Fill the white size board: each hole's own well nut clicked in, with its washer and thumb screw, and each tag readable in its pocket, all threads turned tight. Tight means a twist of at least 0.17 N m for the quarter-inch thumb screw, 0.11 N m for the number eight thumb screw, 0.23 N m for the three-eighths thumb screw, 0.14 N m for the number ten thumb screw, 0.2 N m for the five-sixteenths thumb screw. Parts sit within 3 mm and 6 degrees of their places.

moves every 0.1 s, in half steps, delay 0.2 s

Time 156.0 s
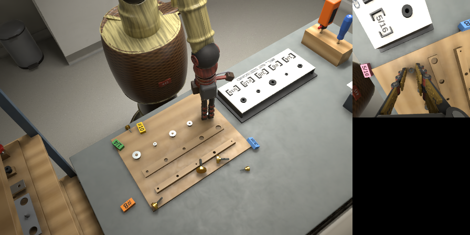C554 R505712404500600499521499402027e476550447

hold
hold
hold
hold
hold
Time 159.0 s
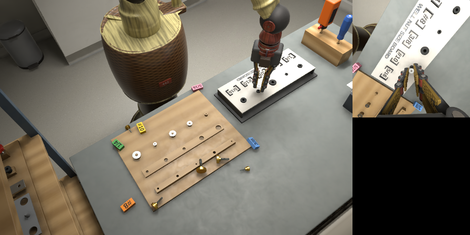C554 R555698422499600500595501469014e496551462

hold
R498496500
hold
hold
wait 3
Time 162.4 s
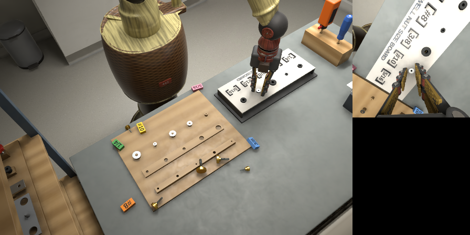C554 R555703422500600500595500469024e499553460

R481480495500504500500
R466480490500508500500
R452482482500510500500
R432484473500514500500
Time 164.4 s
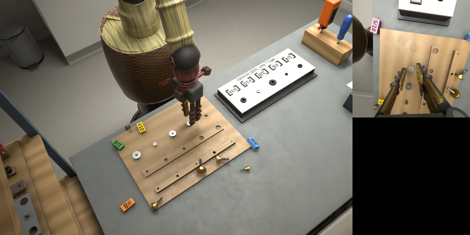C554 R490704395500600500567500426031e466547448

hold
hold
hold
hold
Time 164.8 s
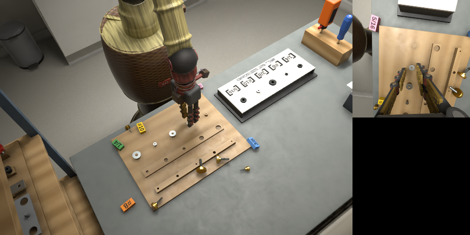C554 R488705394500600500567500426031e465547447

hold
R498498500
hold
R500498502
hold
R498498502
hold
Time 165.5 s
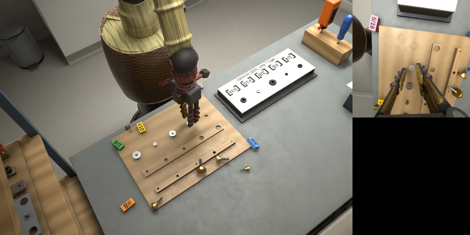C554 R489705394500600500567500426031e466547446

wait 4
R498502500
R498506500
R498512498
R498514498
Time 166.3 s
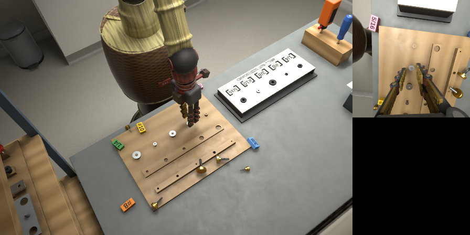C554 R489705394500600500567500426031e466548446

R498516500
R498516500
R498512500
R496508501
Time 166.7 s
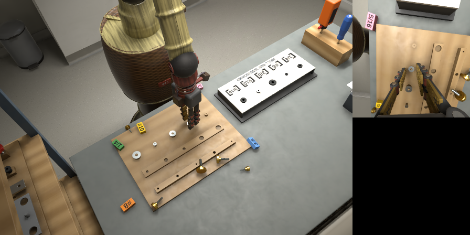C554 R489709394500600500567500426031e467550444

hold
R498500502
hold
R498498502500500500486
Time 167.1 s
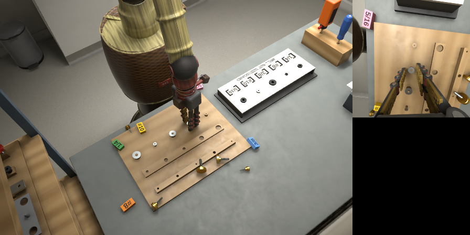C554 R489711394500600500567500426031e467551442

hold
hold
hold
R498496500
hold
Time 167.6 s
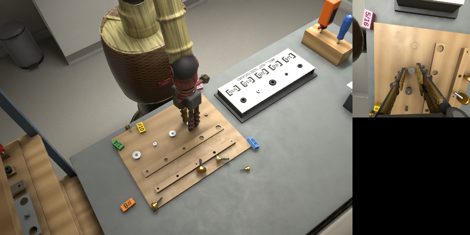C554 R489711394500600500567500426031e467551442

hold
hold
hold
hold
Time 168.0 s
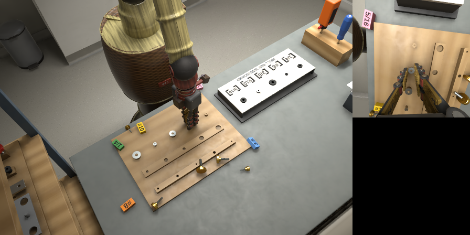C554 R489711394500600500567500426018e467551442

R498494500
R498488500
R498482502
R498478502
R505476505500498500500
R514474508500494500500
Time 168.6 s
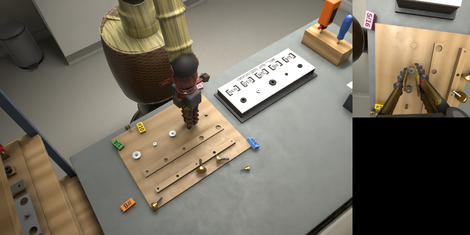C554 R489709394500600500567500426018e467550443

R529474517500490500500
R545476525500484500500
R563480534500478500500
R576480540500474500500
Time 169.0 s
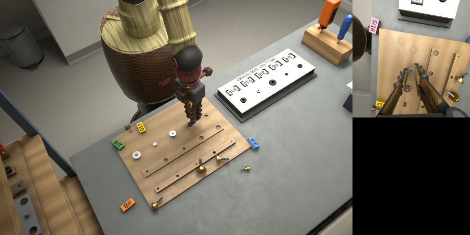C554 R493705396500600499570500429018e467547447

R589480546500470500500
R596478549502468498500
R598480552502466498500
R598482550502466498500
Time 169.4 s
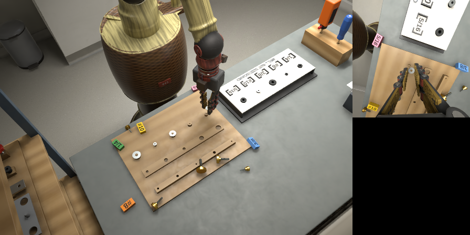C554 R509701404499600499582500443018e474546453

R600484550502466498500
R600484550502466498500
R600488552502464498500
R600490552502464498500
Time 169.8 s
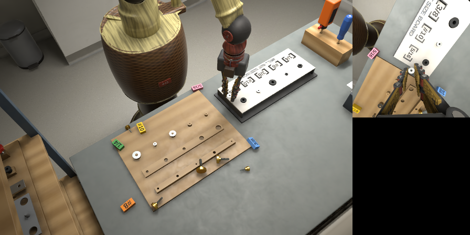C554 R529698415499600499593500464018e482546459

R600492552502466498500
R600492552502466498500
R600492552502466498500
R600492550502464498500
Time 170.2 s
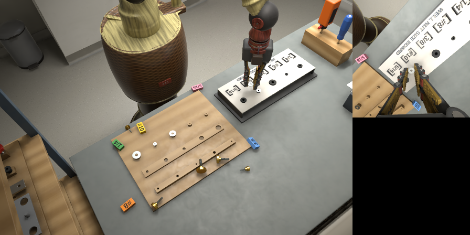C554 R550697426499600499599501488018e491548464

R602492549502464498500
R602492551502466498500
R600492552502466498500
R598492550502466498500
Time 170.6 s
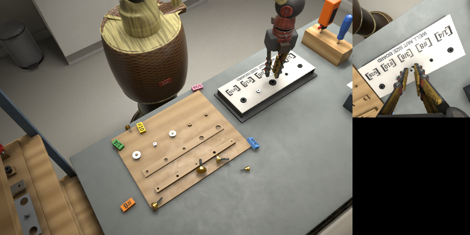C554 R571696436500600500599500512018e502552469

R591494547502468498500
R582498543502472498500
R565504534500478498500
R549508526500484498500
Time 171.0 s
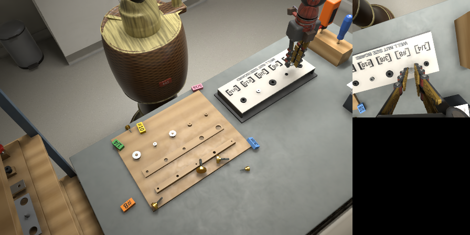C554 R590695446499600500594500534018e512557473

R529512517502488498500
R516510511
R505508505500496498500
R500506502
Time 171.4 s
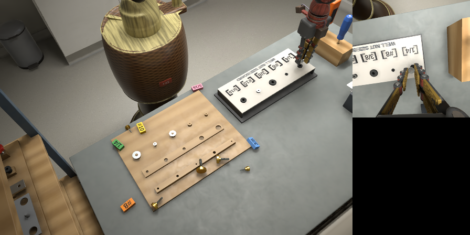C554 R600697451500600500590500545018e519563475

Re521504492
R498498500
hold
Re517504493
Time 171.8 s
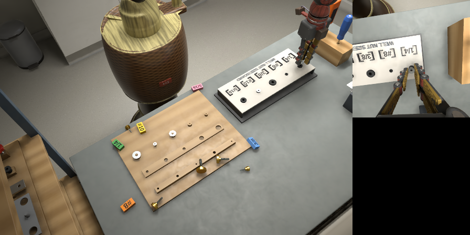C554 R600699451500600500589500546018e521564475

hold
hold
hold
hold
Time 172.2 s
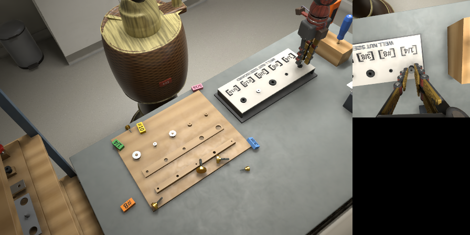C554 R601699451500600500589500545018e521563475

hold
hold
R496496501
hold
hold
R496494503
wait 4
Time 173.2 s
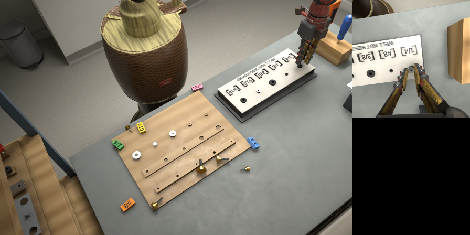C554 R600699451500600500589500545018e521563475

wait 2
R498502500
R498510500
R498516500
R498518500
R498514500
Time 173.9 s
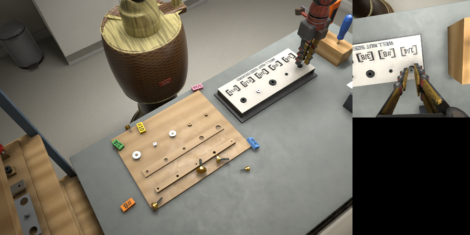C554 R600700451500600500589500545018e522564475

R498508500
R498500500
hold
hold
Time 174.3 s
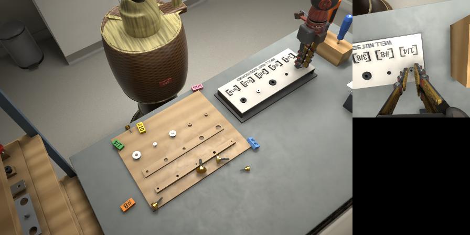C554 R601704451500600500589500545018e523566475

R498496500500500500509
hold
hold
hold
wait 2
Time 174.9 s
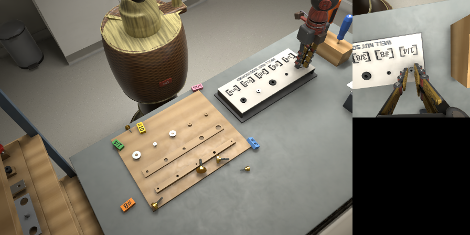C554 R601704451500600500589500545018e523566474

hold
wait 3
R496494501
R496492501
R496486501
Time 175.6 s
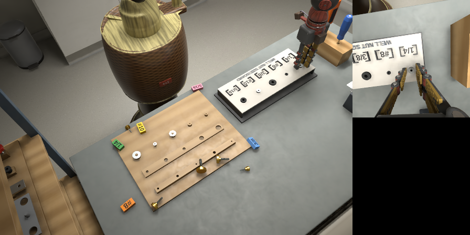C554 R601704451500600500589500545027e523566474

R496484501500502500508
R491482497
R481482493500504500500
R465480486500506500500
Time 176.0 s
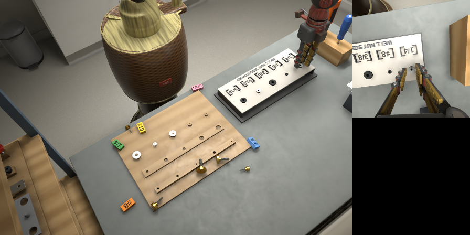C554 R600702451500600500589500545027e522565475

R452480478500510500500
R433484467500516500500
R418488459500520500500
R403490454500522500500
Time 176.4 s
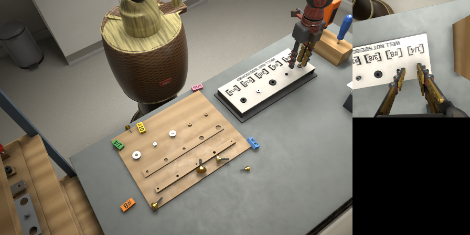C554 R593699447500600500592500540035e518561474

R398490451500522500500
R394492449500524502500
R396494449500524502500
R396496449498524502500
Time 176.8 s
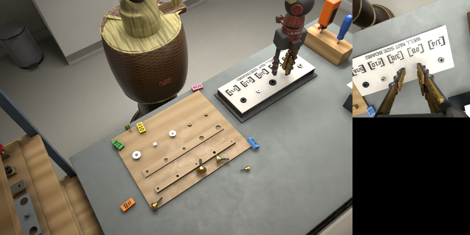C554 R575697438501600501597499526035e508554469

R394496451498524502500
R394494449498524502500
R394496449500524502500
R396500449500524500500
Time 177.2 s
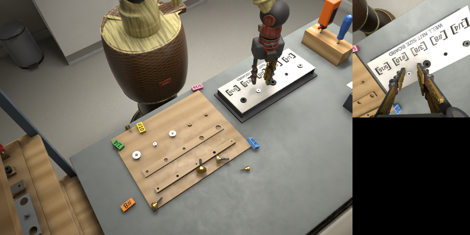C554 R554697427501600500600499509035e497549465

R396502449498524500500
R396502449498524502500
R394502449498524502500
R396504447498524502500
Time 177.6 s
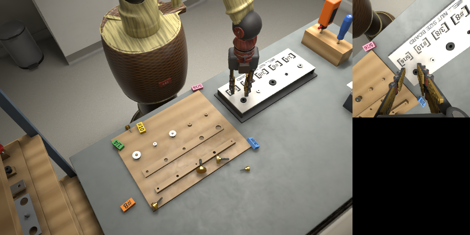C554 R533698416501600500600499492035e486546460

R396504447498524502500
R396504449498524502500
R394504449498524502500
R394504449498524502500
